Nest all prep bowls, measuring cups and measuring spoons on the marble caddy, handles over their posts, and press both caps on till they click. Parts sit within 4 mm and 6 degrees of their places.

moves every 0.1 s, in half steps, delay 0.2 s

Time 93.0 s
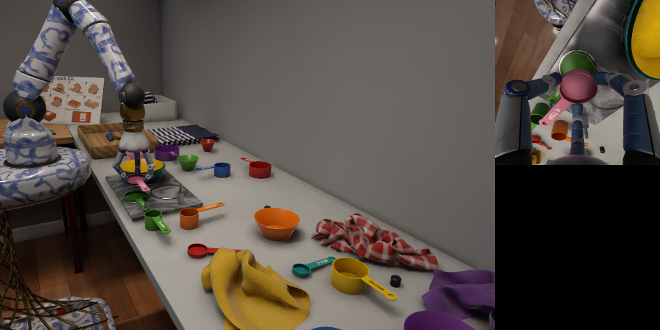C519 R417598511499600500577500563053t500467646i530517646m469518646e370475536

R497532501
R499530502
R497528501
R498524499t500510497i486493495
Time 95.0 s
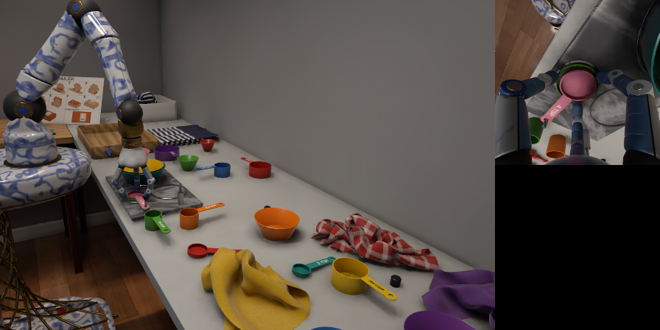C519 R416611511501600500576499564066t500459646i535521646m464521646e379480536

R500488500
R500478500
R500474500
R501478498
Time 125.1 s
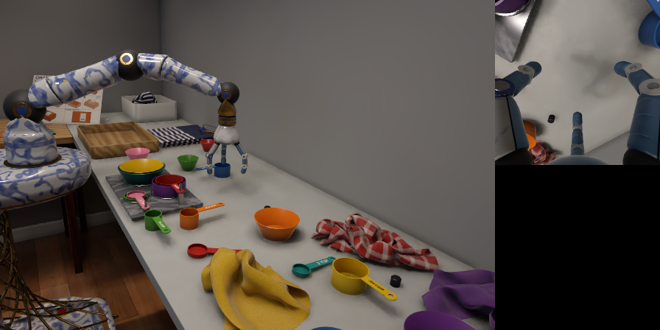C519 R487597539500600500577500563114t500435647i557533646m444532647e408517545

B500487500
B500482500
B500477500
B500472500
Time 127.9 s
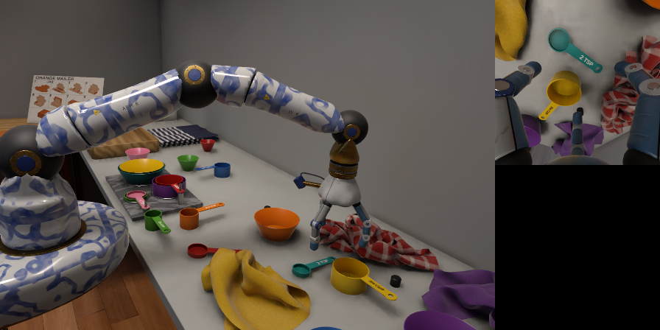C519 R556597427500600500577500564114t500435647i557533646m444532647e476517434

B500478500
B500484500
R499498502 B500489500
B500494500
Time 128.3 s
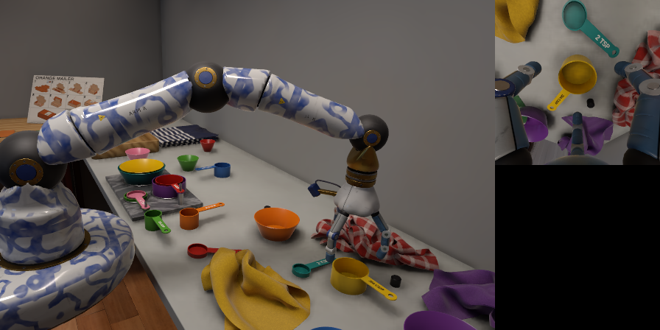C519 R562597417500600500577500564114t500435647i557533646m444532647e482517424

hold
hold
hold
hold
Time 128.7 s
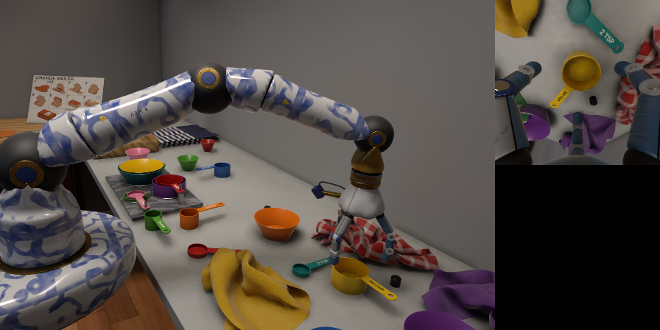C519 R563597415500600500577500564114t500435647i557533646m444532647e484517421

R502514504t500502500i496498501m502499500
R504530508t500504500i495497501m504498500
R506542506i495497500
R504546505500502500500t500503500i496498500m504498500
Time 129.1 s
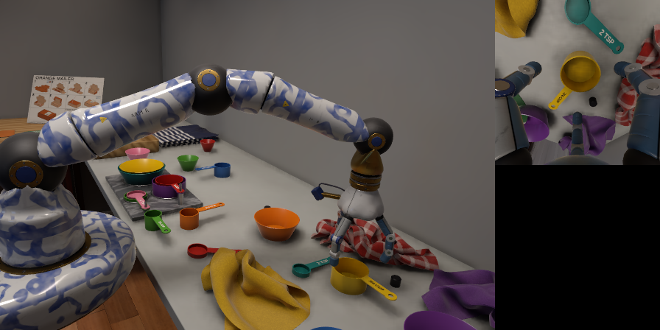C519 R563599416500600500577500564111t500436647i555532647m445532647e484517422

R501542503t500502500i496498500m504497500
R500530500t500502500i496497500m504497500
R500514500t500503500i496497500m504497500
Rt500503500i496497500m504498500
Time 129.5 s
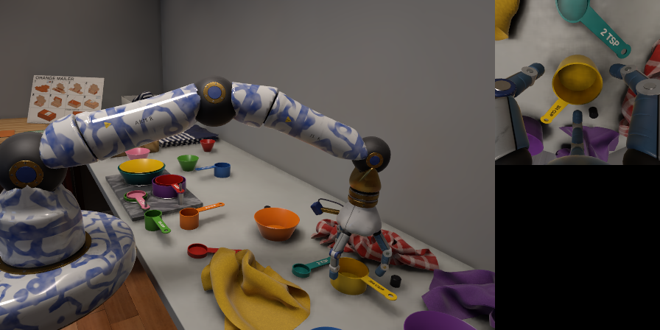C519 R564608417500600500578500563101t500440647i550529647m450529647e486523422

Rt500504500i496498500m505498500
Ri496498500m505498500
Rt500504500i496498500m504498500
Rt500503500i496498500m504497500
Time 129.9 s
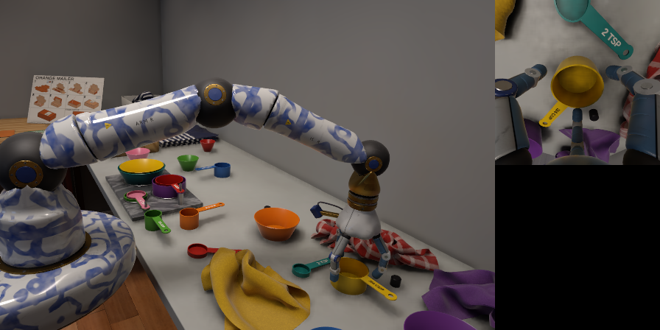C519 R564609417500600500578500563092t500444647i545526647m454526647e486524422

Rt500503500i496498500m504497500
Rt500504500i496498500m504497500
Rt500505500i496497500m504498500
Rt500505500i496497500m504498500
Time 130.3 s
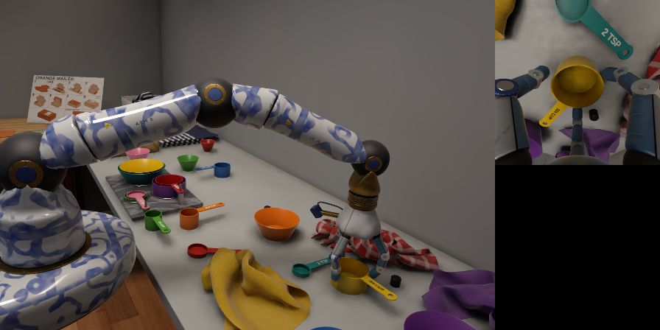C519 R564609417500600500578500563082t500447647i541524647m459523647e486524422

Rt500505500i499500500m500501500
Rt500505500i500501500m500501500
Rt500502500i496499500m503498500
Rt500504499i491495498m509494498
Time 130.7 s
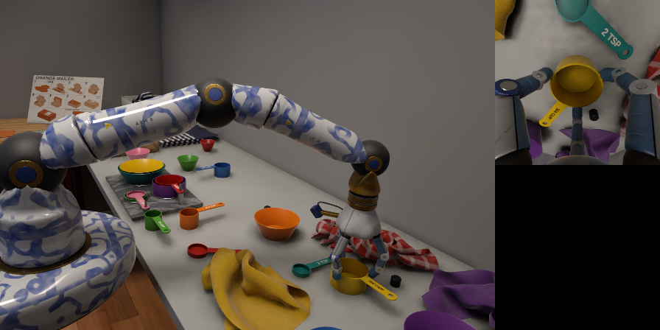C519 R564609417500600500578500563077t500453647i540522647m460523647e486524422

Rt500507498i487492497m514492497
Rt500508498i487492497
Rm513494498
hold
hold
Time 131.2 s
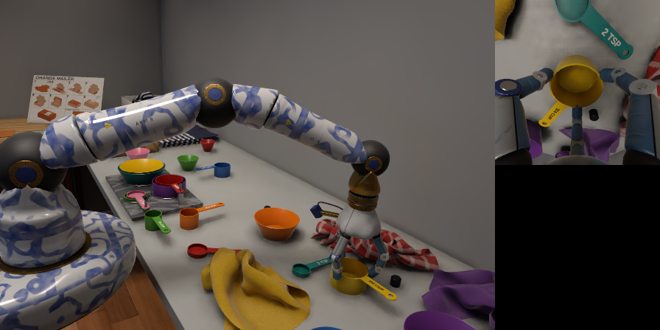C519 R564609417500600500578500563074t500453646i538522646m461522646e486524422

R500476500i488494498
R495448504
R479424517
R460412536
R436420556
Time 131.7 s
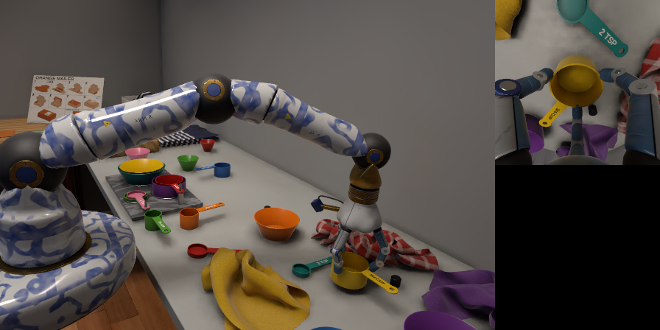C519 R564604417500600500578500563074t500453646i539521646m462522646e485520422

R420436570e427422552
R410454577
R404468583
R404480583
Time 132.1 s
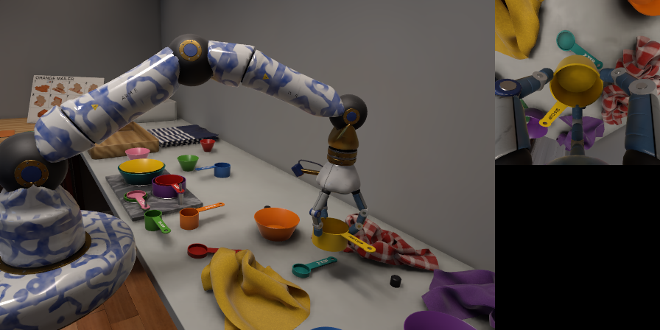C519 R551587429501600501578499563074t500454646i539521646m462522646e472503430

R404488583
R402494586
R402498586e428474529
R402500584
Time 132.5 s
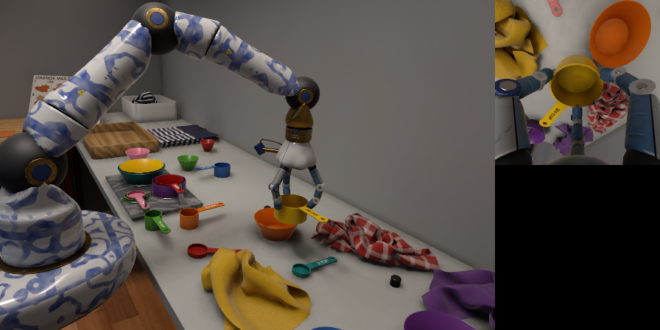C519 R530583447501600501578499563074t500454646i539521646m462522646e454490438

R403498585499500502500
R404498583
R404500583
R403500582
